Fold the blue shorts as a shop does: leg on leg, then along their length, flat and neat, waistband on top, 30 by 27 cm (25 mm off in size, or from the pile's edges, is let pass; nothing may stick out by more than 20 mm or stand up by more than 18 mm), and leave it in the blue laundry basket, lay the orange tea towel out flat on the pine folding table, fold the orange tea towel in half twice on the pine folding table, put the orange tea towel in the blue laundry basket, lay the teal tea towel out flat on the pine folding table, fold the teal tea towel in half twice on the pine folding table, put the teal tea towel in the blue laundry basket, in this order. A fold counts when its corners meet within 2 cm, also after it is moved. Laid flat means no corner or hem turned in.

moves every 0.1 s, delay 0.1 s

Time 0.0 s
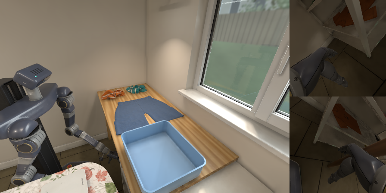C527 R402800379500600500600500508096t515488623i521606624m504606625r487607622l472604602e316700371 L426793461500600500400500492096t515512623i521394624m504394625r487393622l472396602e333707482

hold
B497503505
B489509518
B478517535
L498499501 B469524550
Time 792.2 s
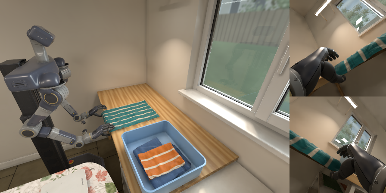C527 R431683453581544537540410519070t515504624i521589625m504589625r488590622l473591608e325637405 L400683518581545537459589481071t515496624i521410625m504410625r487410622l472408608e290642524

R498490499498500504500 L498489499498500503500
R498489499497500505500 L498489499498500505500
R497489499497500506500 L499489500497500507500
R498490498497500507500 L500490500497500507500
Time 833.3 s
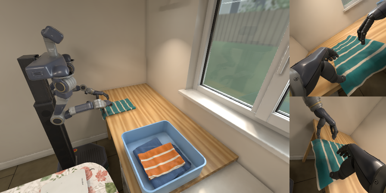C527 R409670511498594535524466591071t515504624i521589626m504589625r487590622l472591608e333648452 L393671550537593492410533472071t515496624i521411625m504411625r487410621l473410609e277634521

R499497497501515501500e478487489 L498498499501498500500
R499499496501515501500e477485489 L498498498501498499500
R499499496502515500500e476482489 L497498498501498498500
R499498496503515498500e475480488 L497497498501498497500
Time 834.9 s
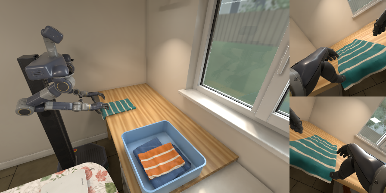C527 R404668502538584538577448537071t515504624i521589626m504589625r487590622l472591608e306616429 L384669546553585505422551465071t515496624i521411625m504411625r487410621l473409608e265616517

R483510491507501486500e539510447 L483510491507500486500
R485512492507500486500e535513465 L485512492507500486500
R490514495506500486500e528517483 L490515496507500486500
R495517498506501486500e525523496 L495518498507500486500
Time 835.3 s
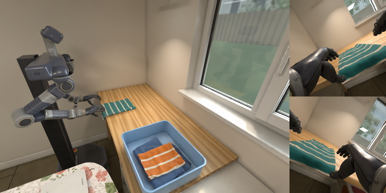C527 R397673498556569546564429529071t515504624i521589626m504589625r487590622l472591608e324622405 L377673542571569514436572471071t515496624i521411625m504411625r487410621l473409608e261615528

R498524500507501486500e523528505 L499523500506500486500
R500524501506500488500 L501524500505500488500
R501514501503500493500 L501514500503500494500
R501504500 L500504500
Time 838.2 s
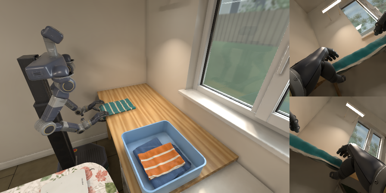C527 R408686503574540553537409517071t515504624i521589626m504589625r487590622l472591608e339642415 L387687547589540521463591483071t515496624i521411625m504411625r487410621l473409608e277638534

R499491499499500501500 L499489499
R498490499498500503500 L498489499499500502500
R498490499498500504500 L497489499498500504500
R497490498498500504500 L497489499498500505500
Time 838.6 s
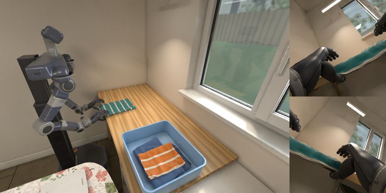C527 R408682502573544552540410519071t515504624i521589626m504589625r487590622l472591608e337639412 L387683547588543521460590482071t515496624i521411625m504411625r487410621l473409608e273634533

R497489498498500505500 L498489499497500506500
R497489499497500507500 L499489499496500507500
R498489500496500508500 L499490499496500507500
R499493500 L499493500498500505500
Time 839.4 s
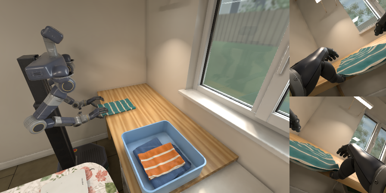C527 R406677501567555550551417523071t515504624i521589626m504589625r487590622l472591608e331632409 L385677546581555518449583477071t515496624i521411625m504411625r487410621l473409608e268627531

R500502500500500501500t500504500i500496500m500496500r500496500l500493501 L501501500499500501500t500496500i500505500m500504500r500505500l500506501
R501503500499500502500t500505500m500495500r500495500l500492501 L501501500499500502500t500495500i500506500m500505500
R501503500498500503500i500496500m500495500r500495500 L501501500499500503500t500495500i500506500m500505500r500505500l500506500
R501503500498500503500t499505500i500496500m500495500r500495500l500495500 L500501501498500503500t500495500i500506500m500505500r500505500l500504500
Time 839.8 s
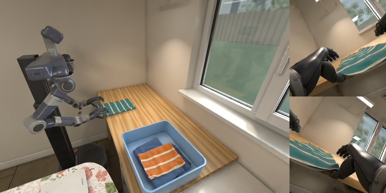C527 R406678501566557549553419524064t516507624i521586626m504585625r487586622l472584609e330632409 L385678546580557518447582476063t515493624i521415625m504415625r487415621l473414609e267627530

R500503501499500503500t499504500i500495500m500495500r500495500l500495500 L500501501498500503500t500495500i500506500m500505500r500505500l500504500
R500502500499500503500t500504500m500495500r500495500l500495500 L500501500499500503500t500495500i500505500m500505500r500505500l500505500
R500502500498500503500t500504500i500495500m500495500r500495500l500495500 L500501500499500503500t500496500i500505500m500505500r500505500
R501502500498500503500t500504500i500495500m500495500r500495500l500495500 L500502500498500504500t500496500i500505500m500505500r500505500l500504500
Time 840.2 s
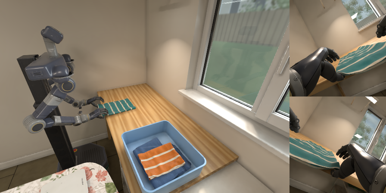C527 R406679502563561548557422526054t515512624i521581626m504580625r487580622l472578609e329631410 L385678546577561516443578474051t515487624i521422625m504421625r487420621l473420609e267626530

R501502500499500503500t500504500i500495500m500495500r500495500l500495500 Lt500496500m500505500r500505500l500505500
R501502500499500503500t500504500i500495500m500495500r500495500l500495500e501499499 L500501500499500503500t500496500i500504500m500505500r500505500l500505500
R500502500498500503500t500504500i500495500m500495500r500495500l500495500 L500501500499500504500t500496500i500504500m500504500r500505500l500505500
R500501500498500503500t500505500i500494500m500495500r500495500l500495500 L500501500498500503500t500496500i500504500m500505500r500505500l500505500
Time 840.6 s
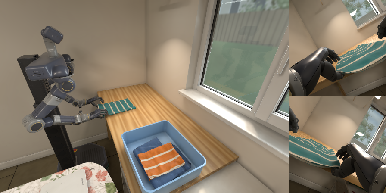C527 R406680501560565546560425527043t515516624i521575626m504573625r487574622l472572609e328631410 L385679546574566515439575473041t515483624i521427625m504427625r487427621l473426609e266625529

R500500500499500503500t500505500i500494500m500496500r500495500l500495500 L500501500498500503500t500496500i500504500m500504500r500505500l500505500
R500500501499500503500t500505500i500494500m500496500r500495500l500495500 L500501500499500503500t500495500i500504500m500504500r500505500l500505500
R500500500498500503500t500505500i500494500m500496500r500495500l500495500 L500500500499500503500t500495500i500504500m500504500r500505500l500505500
R500500500498500503500t500505500i500494500m500496500r500495500l500495500 L500500500498500503500t500495500i500504500m500504500r500505500l500505500
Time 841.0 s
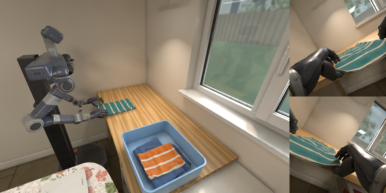C527 R406681502557569545564429529031t515522624i521567626m504568625r487568622l472566609e326629411 L385680546571569513436571471031t515478624i521432625m504432625r487433621l473432609e266624528

R499500500499500503500t500505500i500494500m500495500r500495500l500495500 L499501500498500503500t500495500i500504500m500504500r500505500l500505500
R499500499499500503500t500505500i500494500m500495500r500495500l500495500 L499501499499500503500t500495500i500504500m500504500r500505500l500505500
R499500499499500503500t500505500i500494500m500495500r500495500l500495500 L499500499499500503500t500495500i500504500m500504500r500505500l500505500
R499500499499500503500t500506500i500494500m500495500r500495500l501495500 L499500499498500503500t500495500i500504500m500504500r500505500l500505500
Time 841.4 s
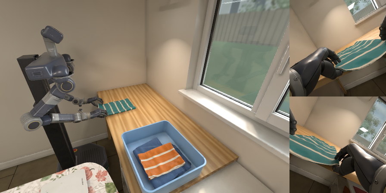C527 R406681501553573543567432531019t515528625i521560626m504563625r487561622l472559609e324628412 L385680546568573512433567470020t515472624i521437625m504437625r487439621l473438609e266623527

R498500499498500504500t500506500i500494500m500495500r500495500l501494500 L499501500498500503500t500495500i500504500m500505500r500505500l500505500
R498500499498500503500t500506500i500493500m500495500r500495500l500494500 L499501500499500503500t500495500i500504500m500505500r500505500l500505500
R499499500499500503500t500506500i500493499m500495500r500495500l500495500 L498501499499500503500t500495500i500504500m500505500r500505500l500505500
R499499500499500503500t500506500i500492498m500495500r500495500l500496500 L498500499499500503500t500495500i500504500m500505500r500505500l500505500
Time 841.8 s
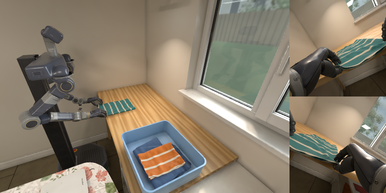C527 R405681501550576542570436532007t516534625i521554626m504557626r487555622l472552609e321626413 L384680546564576510430564468009t515466625i521442625m504443625r487445622l472444609e265622525

R499499499t500507499m500494499r500495500 L499500499t500495500i500505500m500505500r500505500l500505500
Rt500508499m500494499r500494500 L500501500t500495500i500505500m500505500r500505500l500505500
R500500499t500504499i499497499m500494500 L500501500t500495500i500505500m500505500r500504500
Ri499497499m500494500 Lt500494500i500506500m500505500
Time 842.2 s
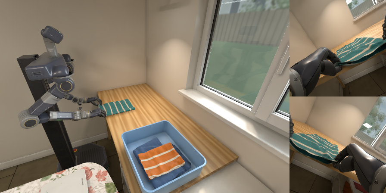C527 R404681501548577541572438532001t515536626i522552626m504552626r487549622l472549609e320626413 L383681545562577510428562468000t515462625i521446626m504448626r487451622l472450609e265621525

R500500500t500512497i499493498m500497498 Lt500492499i500507498m500505499
Rt502524492i498487495m500496496 Lt500491497i499505498m500503498
Rt503534486i498481492m501493495 Lt502478492i498511496m500507496
Rt504535484i498480491m501491495 Lt503466486i498516493m501510495
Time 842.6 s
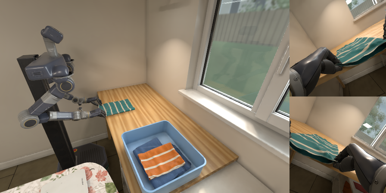C527 R404681501548577541572438532000t515537626i521552626m503552626r487547622l472549609e320625413 L383681545563577510428562468000t515463626i521449626m504450626r487453622l472451609e265621525

Lt504462483i498518492m501511495
hold
hold
hold
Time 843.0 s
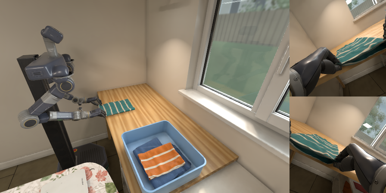C527 R404681501548577541572438532000t515537625i520552626m503552626r487547622l472549609e320626413 L383681545563577510428562468000t514461626i521448626m503450626r487453622l472451609e265621525

hold
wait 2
Re495499504
Re489496511
Re486495515
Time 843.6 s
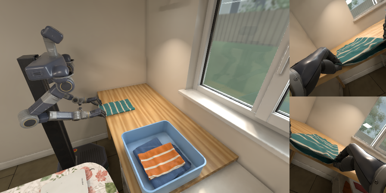C527 R404681500548577541572438532000t515537625i520552626m503552626r487547622l472549609e319625414 L383681545563577510428562468000t514461626i522448626m503450626r487453622l472451609e265621525

Re486495515
Re487495515
Re489495515
Re490495514
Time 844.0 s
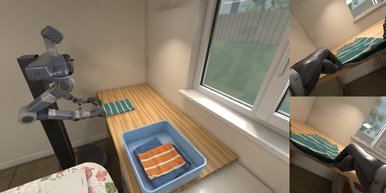C527 R404681501548577541572438532000t515537625i520552626m503552626r487547622l472549609e312623423 L383681545563577510428562468000t514461626i522448626m503450626r487453622l472451609e265621525

Re491496514
Re491496514
R502497501499500501500 L501498501499500501500
R504492502498500504500 L504493502498500504500
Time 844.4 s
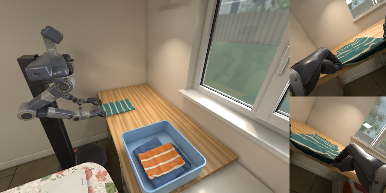C527 R404680501548578541572439533000t515537625i520552626m503552626r487547622l472549609e309621429 L383680546562578509428561467000t514461626i522448626m503450626r487453622l472451609e265621525

R506488503497500505500 L507487503497500506500
R508485503497500506500 L509484504497500506500
R511483504497499507500 L511483506497500507500
R513482506497499508500 L513482507496500507500
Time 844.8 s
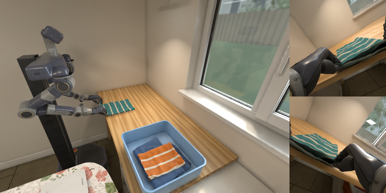C527 R408674502540584537577447536000t515537625i520552626m503552626r487547622l472549609e308621431 L387674547554584506422552465000t514460626i522448626m503450626r487453622l472451609e267621519

R515481507496500508500e503511516 L515481507496500507500
R517481508496500508500 L517481507496500508500
R517481509496500509500 L518481509496500509500e537522476
R518481510496500509500e520531522 L518481509496500509500e541528485
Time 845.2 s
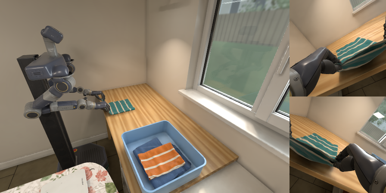C527 R414666505529590532583460538000t515537625i520552626m503552626r487547622l472549609e311628440 L394666550543590501417540462000t514460626i522448626m503450626r487453622l472451609e279629509

R519482510496500509500e533538517 L518482509495501509500e540535503
R519483509496500510500e546544514 L518483509495500509500e542541520
R518484509496500510500e558544513 L519484509495500510500e546542532
R517485509495500510500 L518485509495500510500
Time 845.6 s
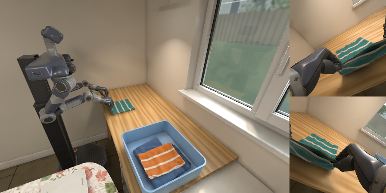C527 R421659509517595528588472540000t515537625i520552626m504552626r487547622l472549609e324641445 L400659554532595495413528460000t514460626i522448626m503450626r487453622l472451609e293641511

R517486509495499509500 L517487509495500509500
R516488508496499508500 L515489508496500508500
R514490506496500508500 L514489507497501508500
R512492505497500507500 L512491505497501507500
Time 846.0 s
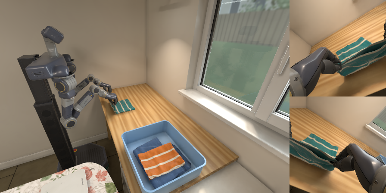C527 R429653513503598521590489541000t515537625i520552626m504552626r487547622l472549609e366657446 L408653558518598489410512459000t514460626i522448626m503450626r487453622l472451609e318657539

R509494503498500504500 L508493504498500505500
R503496501499500502500
hold
L498499499
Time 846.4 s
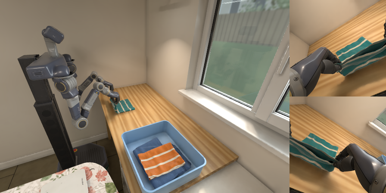C527 R432652514499598519591493541000t515537625i520552626m504552626r487547622l472549609e378657444 L411652559513598487409507459000t514460626i522448626m503450626r487453622l472451609e324657548

hold
hold
hold
hold
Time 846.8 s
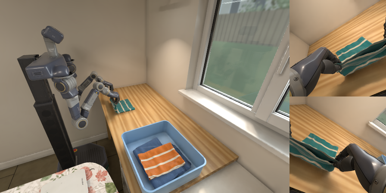C527 R432652514499598519591493541000t515537625i520552626m504552626r487547622l472549609e378657444 L411652559513598487409507459000t514460626i522448626m503450626r487453622l472451609e324657548

hold
R503500502499500502500 L504500502499500501500
R509500504498500503500e533494496 L510500504498500503500
R513500506497500505500e538492497 L513500506497500505500
R514501507497500506500e535490501 L514501507497500506500
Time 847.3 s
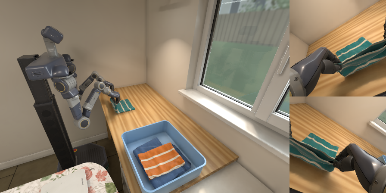C527 R434652515496598517591497542000t515537625i520552626m504552626r487547622l472549609e389654443 L413652560510598485409503459000t514460626i522448626m503450626r487453622l472451609e330656556

R514502508497500506500e531490503 L514502507497500506500
R514503507497500506500e529490504 L514503507497500506500
R515503507497500507500 L515503508497500507500
R516504507497500508500 L516504508497500508500
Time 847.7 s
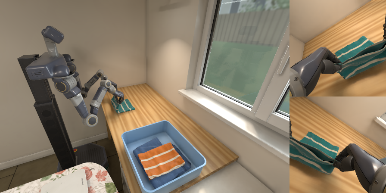C527 R441653518486598512591508541000t515537625i520552626m504551626r487547622l472549609e403650445 L420653563500598481409492459000t514460626i522448626m503450626r487453622l472451609e340653567

R516507508497500507500 L516507508497500507500
R514509508497500506500 L515510507497500506500
R513512507497500506500 L514512507497500506500
R514515506497500506500 L514514507497500506500
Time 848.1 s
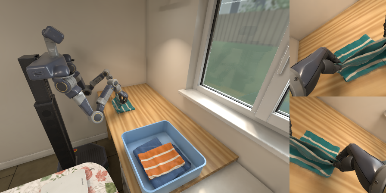C527 R447657521474596507589520541000t515537625i520552626m504551626r487547622l472549609e410645448 L427657566489596476411480460000t514460626i522448626m503450626r487453622l472451609e347649572

R514517507497500506500 L514517507497499506500
R514517507497500506500 L513518506497500506500e511492509
R513516506497500506500 L513517506497500506500
R513515506497500506500 L513515507497500506500
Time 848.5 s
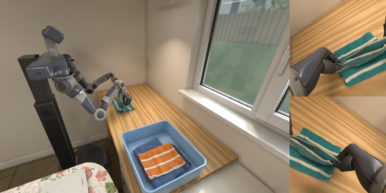C527 R454665524465594503586531540000t515538625i520552626m504551626r487547622l472549609e415642451 L433665569479594472414469461000t514460626i522448626m503450627r487453622l472451609e353645576

R513513506498500506500 L513514506497500506500
R512512506498501506500 L513513505497500506500
R511512506497500505500 L512512505498500505500
R511511505497500505500 L511512505498499504500
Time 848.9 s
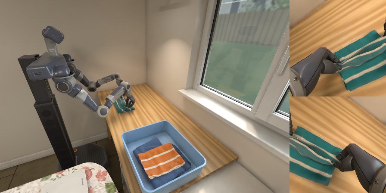C527 R459670527457590500583540538000t515538625i520552626m504551626r487547622l472549609e418639454 L438670571471590468417459462000t514460625i522448626m503450627r487453622l472451609e358642577

R510509504498500505500 L510511504498500504500
R509509504499500504500 L509510505498500504500
R508508504499500503500 L508508504498500503500
R507506503498500502500 L506506503499500502500
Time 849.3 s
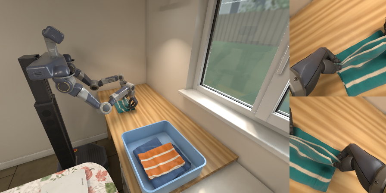C527 R464675529449586496579549537000t515538625i520552626m504551626r487547622l472549609e423634460 L444676574464586464420452464000t514460625i522448626m503450627r487453622l472451609e365637578

L504503501500500501500
R500500500
hold
hold
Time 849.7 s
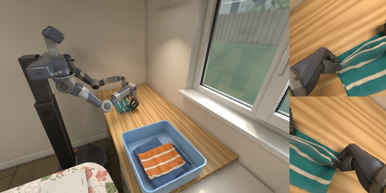C527 R465677530448585495579550536000t515538625i520552626m504551626r487547622l472549609e424633461 L445678574462585464421450464000t514460625i522448626m503450627r487453622l472451609e367636578

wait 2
R499499499 L498499500
hold
R498499499
hold
